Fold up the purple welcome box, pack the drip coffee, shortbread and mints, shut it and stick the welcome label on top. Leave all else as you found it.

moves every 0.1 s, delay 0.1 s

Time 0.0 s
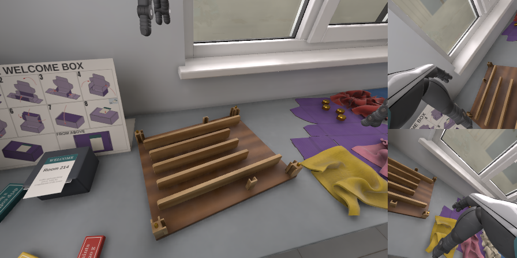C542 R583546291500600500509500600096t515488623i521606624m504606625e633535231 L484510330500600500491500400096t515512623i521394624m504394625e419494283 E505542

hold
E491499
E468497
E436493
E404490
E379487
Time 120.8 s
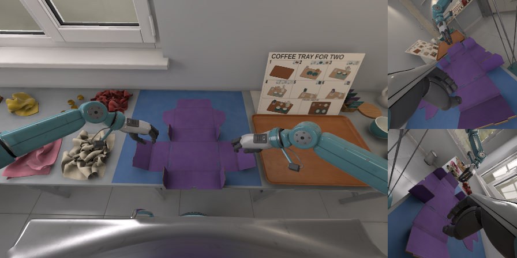C557 R545638311491596527402487516019t516530624i521564625m504564625e621578247 L456637328508600498402507483019t515470624i522436625m504436625e388571273 E500556

R473504456526493494500 L526500530496509502500
R472504459524494493500 L527500529496508503500
R474505462523495492500 L526500526496507504500
R477505468520497492500 L524500523497506504500
R481504474516498492500 L521500519498505503500
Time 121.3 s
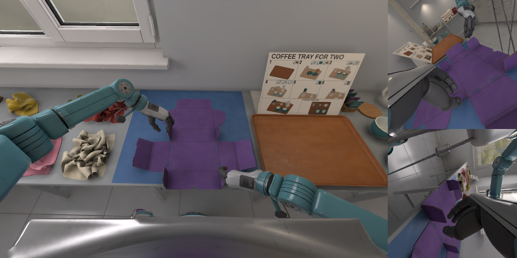C557 R531639291498577564400496502020t515529624i521564625m504564625e614588222 L470637342502599489400502497020t515471625i522436625m504436625e411572291 E500556

R489502485510498495500 L512500511499503502500
R497501495504499498500
L500501501
L500501500500500500500
hold
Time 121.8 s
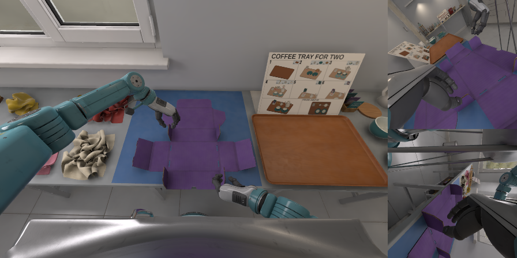C557 R528640287500571571400500500020t515529624i521564625m504564625e611590216 L473637345500599488400500500020t515471625i522436625m504436625e417572294 E500556

hold
R500506504505500500500 L500507500
R500512508511500500500 L499514500
R500514510513500500500 L500517500
R500513510514500500500 L500517501
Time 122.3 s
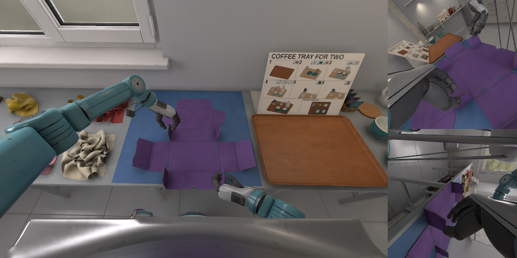C557 R528643290500563577400500500020t515529624i521564625m504564625e609592213 L473641345500599488400500500020t515471625i522436625m504436625e418573294 E500556

R500513510514500500500 L500517500
R500513509512500500500 L500516500
R500508506507500500500 L500510500
R500503502
hold
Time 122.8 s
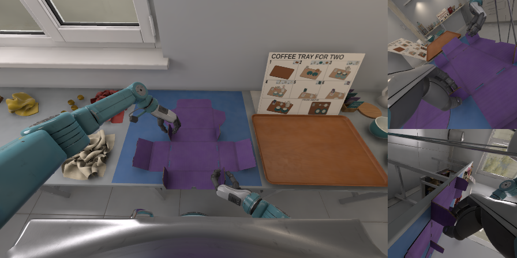C557 R528647295500547588400500500020t515529624i521564625m504564625e599596206 L473648345500599488400500500020t515471625i522436625m504436625e424576293 E500556

hold
Rt500503500i500499500m500497500 Lt500496500i499502500m500503500
Rt500505500i500497500m500495500 Lt500494500i499504500m500505500
Rm500495500 Lt500494500m500505500
Rt500504500i500497500m500495500 Lt500495500i500504500m500506500
Rt500504500i500497500m500495500 Lt500495500i500504500m500506500
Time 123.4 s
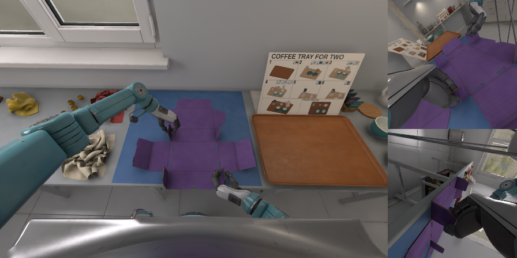C557 R528647295500547588400500500011t515534624i521561625m504559625e599596206 L473648345500599488400500500009t516465625i521440625m504441626e423576293 E500556

Rt500504500i500497500m500495500 Lt500495500i500504500m500506500
Rt500504500i500496500m500495500 Lt500495500i500504500m500506500
Rt500504500i500496500m500495500 Li500505500
Rt500504500i500496500 Lt500500499i500505500m500501499
Rt500499500i500496501m500499500 Li500505500
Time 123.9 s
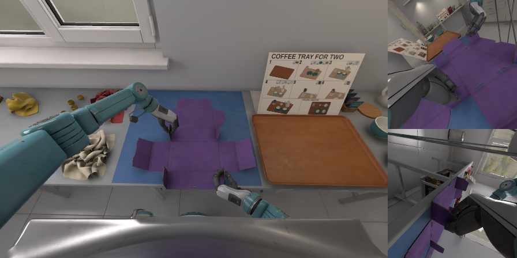C557 R528647295500547588400500500001t515538625i521556625m504553626e599596206 L473648345500599488400500500001t515462625i521446626m504447627e423576293 E500556

Ri500496500 Lt501485495i500506497m500507497
Rt500503499i500497500m501498499 Lt503471488i499513493m501511495
Rt501517494i499493496m501494497 Lt504462481i498519489m501513493
Rt503529488i498486493m501490495 Lt504465482m501514493
Rt504536482i498480489m501487493
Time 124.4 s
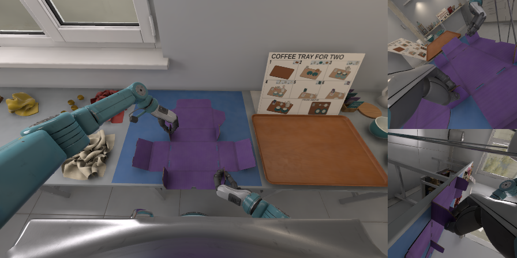C557 R528648295500547588400500500000t515540624i521553625m504552626e599596206 L473648345500599488400500500000t516459624i522447625m505447626e423576293 E500556

R500498503495500500500 L500499499503500500500
R499496507490500500500t504533483 L500498496507500500500m500514492
R499495510485500500500m498486493 L501498494510500500500
R498494511483500500500m497486492 L501498493511500500500e472500490
R499495511482500500500e515496543 L501498492512500500500
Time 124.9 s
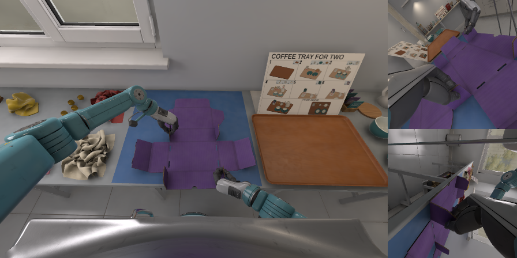C557 R528646297500561579400500500000t516540624i521552625m507552626e605595216 L473647344500600499400500500000t517459624i523448625m509448626e416577290 E500556

R499497512481500500500e511495543 L501498491513500500500
R499498512480500500500e508493544 L501499490514500500500
R499498513480500500500t504534482i498483492m496485492e505492542 L501500490515500499500
R500499513480500500500e501493539 L501500490515501499500
R500500514480500501500e499494537 L500501489516501500500
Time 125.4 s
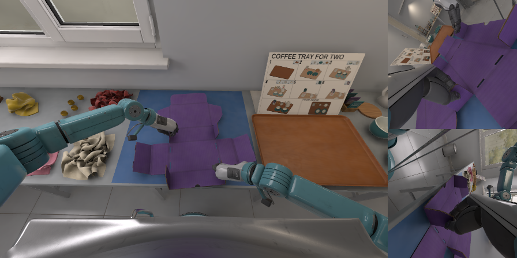C557 R528646303500586551400501500000t515540624i522550624m506553626e611591242 L473647340499596527400499500000t517459624i523447625m509448626e401577282 E500556

R500501514480500501500t506535482i497485492m499484491e496494535 L500501489516500500500
R500502514480501500500e492495533 L501501489516500499500
R500504514480501500500 L502501490516501500500
R500506514480500500500t508535481i496488493 L502502491516501500500t504466482m496515491
R500507513480500500500 L501503491516501500500
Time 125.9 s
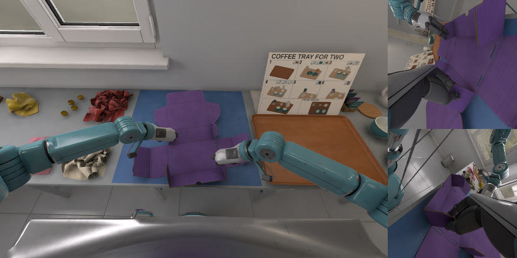C557 R528646308500598519400500499000t513540624i525549624m504553626e607589259 L473647336499585553400500499000t517459624i523447625m508448626e395581272 E500556

R500509512481501500500 L501504491515501500500
R500511511481501500500t510535481 L501505491515500500500
R501512510480500500500 L501506491514500500500m499514492
R501513509480500499500 L501507492513500500500
R500513508480500499500 L500507494512500500500
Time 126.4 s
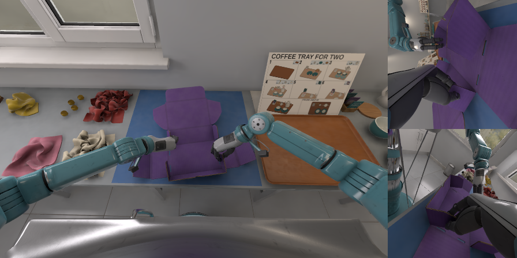C557 R528649313500599484400500499000t514540624i526550623m504553626e597589271 L474647332500568573400500500000t515459624i522447625m502447627e395591258 E500556

R500514508480500500500 L499508494512500501500
R500514507482501500500 L499510493510500501500
R500514505489501500500t510535481i494486493 L499515489504500501500
R500514502 L498520485497500501500
R500510499506500499500 L497525484492499501500t507466482m504514492
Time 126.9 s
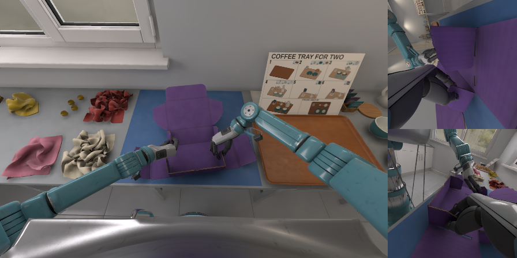C557 R528653316500592460400499500000t513541624i522551624m504554626e585589280 L474648330501557582400501501000t512458624i522447625m501446627e397597249 E500556

R498506497513500499500 L496528485490499501500
R494504496514500500500t512534482m502482489 L495528489493500502500
R490503497512500500500 L495526493497500503500t514469485
R492503499508501500500 L495524496
R495503501i502486494
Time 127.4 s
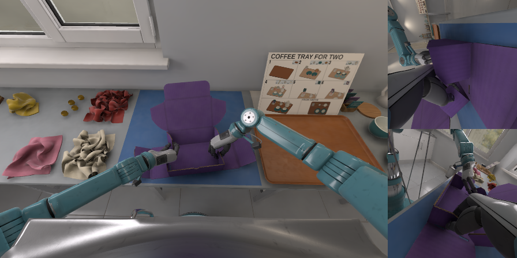C557 R525653316501598478400501499000t512540624i518550623m503555627e590590275 L474654325500561580400502499000t501453621i522447625m500444628e398598246 E500556

L496516500497501502500m505519490
Li500502499m506521490
Rt512535481m502480488
hold
hold
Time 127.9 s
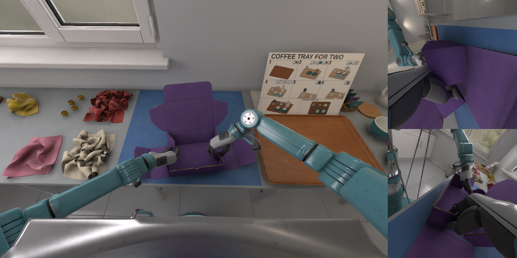C557 R525654316501598479400501499000t514540624i526548623m504555627e590590275 L474654325501561579400501500000t507448620i520464617m506440629e398598246 E500556

R498503501 Lt508484492m499516493
Lt502495498m499505498
Rt513536481m502479487 Lt500501500i500499500m500499500
Lt501502500i500498500m501499500
L496510501t502502501i500497501m501499500
Rt514536480i494488493 Lt502502500i500496501m501499499
Lt503510502i500489504m500496499
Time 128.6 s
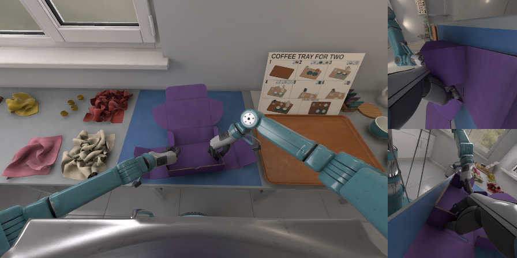C557 R525654316501598479400501500000t514540624i526548624m504555627e590590274 L474656324501564577400501500000t506450620i520463616m506437629e398597247 E500556

Lt507522504i500478507m499494498
Ri502490495 Lt508528504m499494498
Lt507518503i501480505m499496498
Lt503507501i501488503m499499498
Rt512534481i499486494m502480487 Li501492502
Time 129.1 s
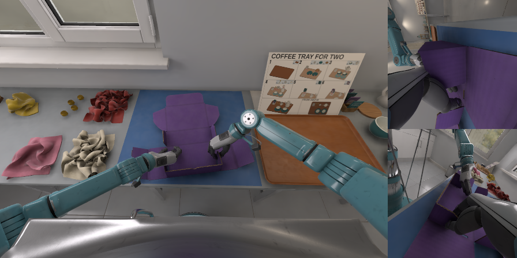C557 R525654316501598479400501500000t516541624i521552624m503554627e590590274 L474656324501564577400501500026t514476624i520438624m505431626e398597247 E500556

hold
hold
L498504501i500499500
L499501502502499500500
L501497502503499499500
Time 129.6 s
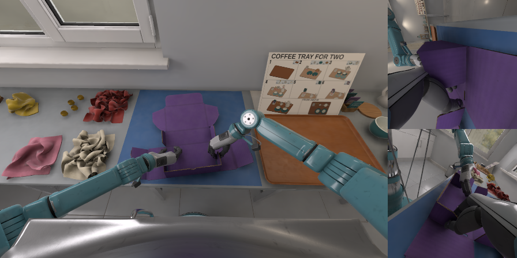C557 R525654316500598479400500500000t516540624i517552624m504553626e590590274 L474656324501564577400500500028t515475624i521432625m504431625e398597247 E500556

Rt509534482 L502493502
L501490502
Rt501532483i503485493m501488492 L499486502494499500500
Rt498530483i503484492 L499483501487498499500t501499500
Rt495529484i501481491m500498500 L498484501483498499500
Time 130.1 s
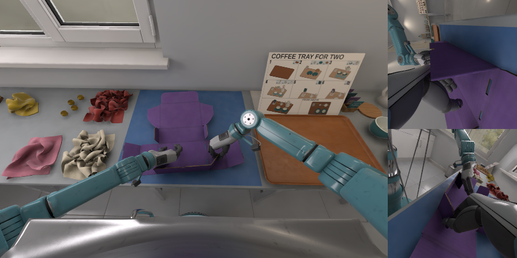C557 R525654316500598480400500500000t528546623i522556626m505538617e590590274 L474651325500567575400502499028t515475624i521432625m504431625e395594251 E500556

L497486501482498499500
L497485503480497499500
Rt496527485i502477490m500501500 L497483505478497499500
Rt495526485m500500499 L496482507477497499500
L496484508476497499500
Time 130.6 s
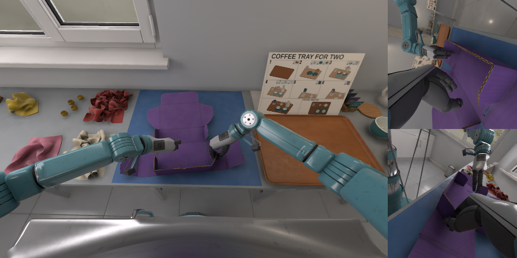C557 R525654316500598480400500500000t524547622i519557626m505538618e590590274 L473643325499589546400502493027t516474624i521432625m504431625e391582267 E500556

Rt492526485i499477489 L497485509476497499500e507485525
Ri498478490m500502502 L498485510478497499500
L498487509481498499500
L498491507484498499500
Rt490527485i497480491m500499499 L499495504491499499500
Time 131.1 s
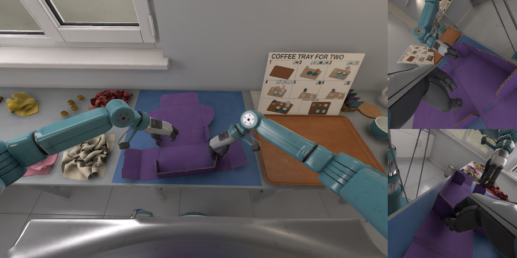C557 R525654316500598480400500500000t525546623i523557626m505540619e590590274 L471636328499599512401500488027t516474624i521432625m504431625e395577276 E500556

Ri496479490
hold
Ri491481492m500500501
Rt505522487i494478489
Ri496476489m500501502
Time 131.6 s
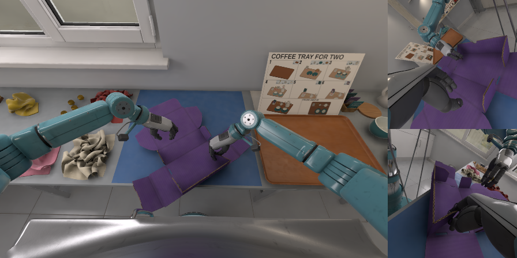C557 R525654316500598480400500500000t514552620i523556626m505539618e590590274 L471635329499600504401500487027t516474624i521432625m504431625e396576278 E500556

Ri499474488m500501502 L499500500
hold
hold
L497501492494494498500i500502500m500501500
L494502484488488496500t500497500
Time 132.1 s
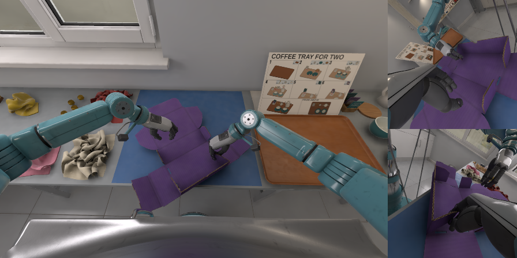C557 R525654316500598479400500500000t514552620i523556626m505538618e590590274 L471635329499600504401500487027t516474624i521432625m504431625e396576278 E500556

L491502480484483494500t500489498i500507498m500504499
L490502480483481494500t500497500i500502500m500501500
L488504481481480493500t500491498i500507499m500504499
L488506484481480493500t499505501i500497501m500500501
L494512487488487496500
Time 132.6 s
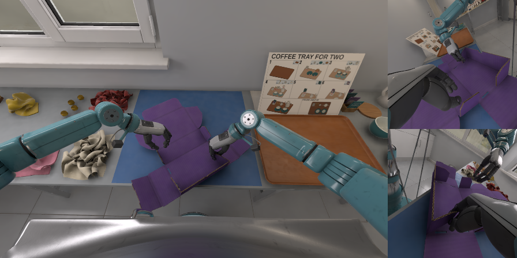C557 R525654316500598479400500500000t514552620i523556626m505538618e590590274 L466636317515596474411501454015t516466623i521438625m504435625e388577269 E500556

L502519489
L505524491
L505524493500500500500
L503515496
L501505499
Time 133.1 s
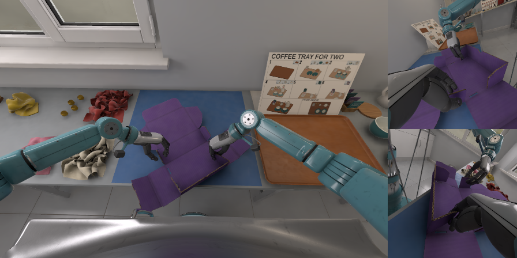C557 R525654316500598479400500500000t514552621i523556626m505538618e590590274 L467646312519593469415500447023t515472624i521434625m504434626e390581266 E500556

hold
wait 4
L500500501
hold
hold
hold
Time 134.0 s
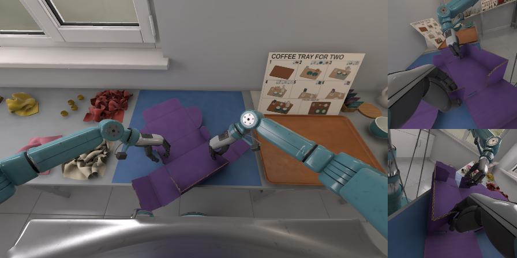C557 R525654316500598479400500500000t514552620i523556626m505538618e590590274 L467647312519593469415500447023t515472624i521434625m504434626e390581266 E500556

Lt501495500i500505500m500506500
L500499500
Lt500495500i500505500m500506499
Lt500496500i500505500m500506499
Lt500496500i500505500m500505500
Lt500496500i500505500m500504500
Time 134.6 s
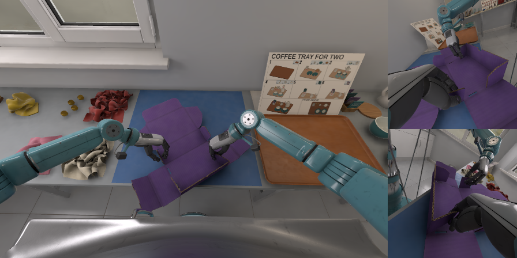C557 R525654316500598479400500500000t514552620i523556626m505538618e590590274 L467647312519593469415500447010t515466624i521441626m504442625e390581266 E500556

Lt500496500i500505500m500505500
Lt500496500i500505500m500505500
Lt500496500i500505500
Rt507523487 Lt500494498i500504498m500502499
Lt502482492i499511494m500505496
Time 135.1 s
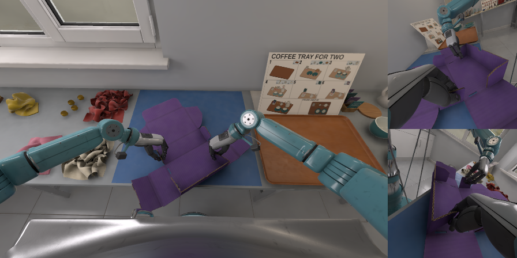C557 R525654316500598479400500500000t514552621i523556626m505538618e590590274 L467647312519593469415500447001t515463625i521447626m504447626e390581266 E500556

Lt504470485i499518490m500509494
Lt504468483i498520489m501511493
Lt504470485i499520490
L500500501
hold
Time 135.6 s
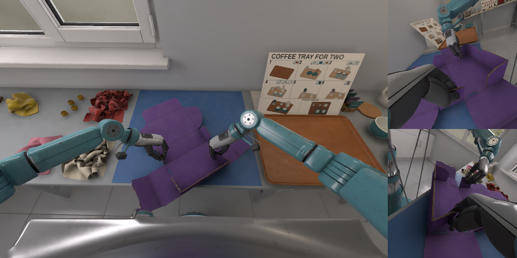C557 R525654316500598479400500500000t514552621i523556626m505539619e590590274 L467647312519593469415500447000t516460623i521448625m506447624e390581266 E500556

hold
Rt506518491i497481492m500501501 L500500500
Rt502506497i499493498m500500501
Rt500499500i499500500m500501500
Rt499498500i499501500m500501500
Rt499498500i499501500m500503500
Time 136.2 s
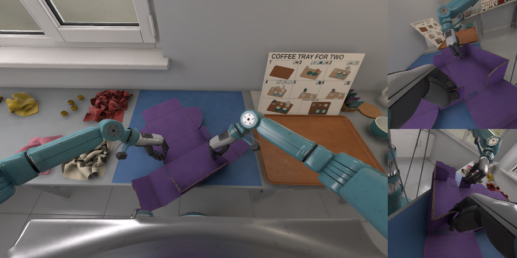C557 R525654316500598480400500500000t515551621i524559627m505539619e590590274 L467647312519593469415500447000t516460623i521448625m506447624e390581266 E500556

Rt499497500i499501499m500503500
Rt499492501i499504499m500509502
Rt500482503i498510499m499520506
Rt500478504i498512498m499519506
Rt499480503i497509498m498521506
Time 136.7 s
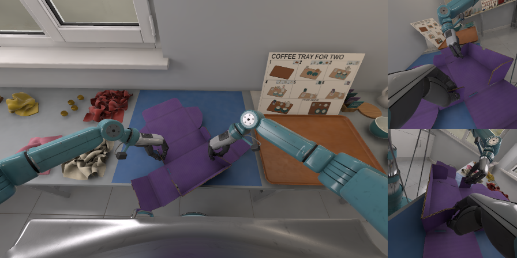C557 R525654316500598479400500500001t516543622i523566626m505550621e590590274 L467647312519593469415500447000t516460623i521448625m506447624e390581266 E500556

Rt500489501i498501499m499512503
Rt500495501i499496501
Rm501503501
R500498500
R500495501
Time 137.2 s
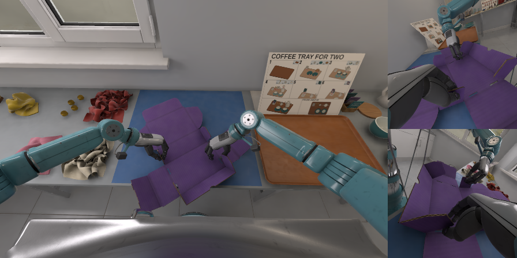C557 R525654316500598479400500500026t516527624i521568626m504566625e590591274 L467647312519593469415500447000t516460623i521448625m506447624e390581266 E500556

R499485503m500501500 Lt504470484m499511494
R498473503501499501500
R501464501506496502500
R506462497512492503500
R511469492519488506500
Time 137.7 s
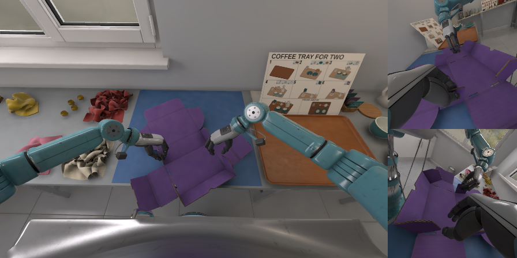C557 R526640316499599489400498494026t516527624i521568626m504567625e597586274 L467647312519593469415500447000t516460623i522448625m507447625e390581266 E500556

R514479488524485508500
R516490484527484508500
R517498481527483508500
R518502478526483508500e533487464
R518503476525484507500
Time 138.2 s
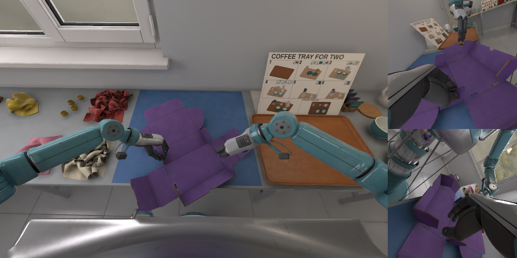C557 R533634309481592533407495463026t516527624i521568626m504567625e615582257 L467647312519593469415500447000t516460623i522448625m507447625e390581266 E500556

R517504477523486506500
R515504480519489505500
R509503488511493503500 Lt504470484m498512493
R503501496
R500500500
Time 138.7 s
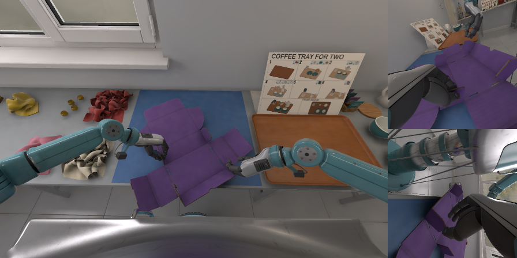C557 R539635302468579553415501447026t516527624i521568626m504567625e623575245 L467647312519593469415500447000t516460623i522448625m506447625e390581266 E500556

hold
hold
R495507504497502499500
R490514508494503497500
R489518510494502497500
R490519511496502498500
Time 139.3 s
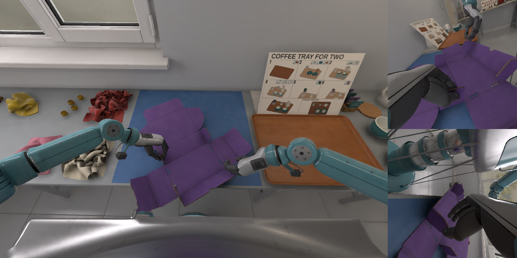C557 R537638303471582550414500449026t516527624i521568626m504567625e620579247 L467647312519593469415500447000t516460623i522448625m506447625e390581266 E500556

R492518510
R494516508
R496510505
hold
hold
